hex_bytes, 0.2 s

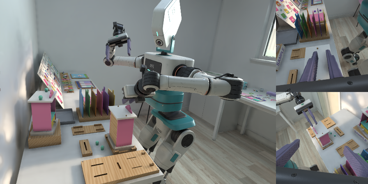R -109 126 1142, 11 64 -76, -92 35 16, 128. L -23 303 847, -33 58 74, 91 0 41, 24. Base. Camera 1305, 3 29 96, 100 -9 0

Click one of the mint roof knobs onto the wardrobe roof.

8008008008008008000008B366686C800800800C41800800800
